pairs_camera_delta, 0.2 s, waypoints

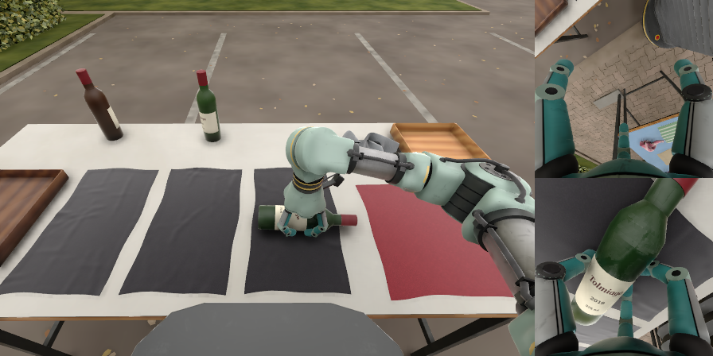R 79 116 611, 0 70 71, -1 71 -70, 50, tips 0 -50 146, 17 18 143, -18 17 144. L -502 164 102, 0 71 71, 100 0 0, 142, tips 0 82 147, 71 -41 147, -71 -41 147. Base. Head 0 45. Camera 1360, 0 -71 -71

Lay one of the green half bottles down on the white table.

R: position x=+0 y=+1 z=+1 rotation rx=-0.1 ry=+0.0 rz=+0.0 grip=-14 thumb thumb_x=+0 thumb_y=+2 thumb_z=+0 index index_x=+0 index_y=-2 index_z=+0 middle middle_x=+0 middle_y=-1 middle_z=+0 | L: position x=+0 y=+0 z=+0 rotation rx=+0.0 ry=+0.0 rz=+0.0 | base forward=+0 left=+0 turn_left=+0.0 | head pan=+0.1 tilt=+0.0
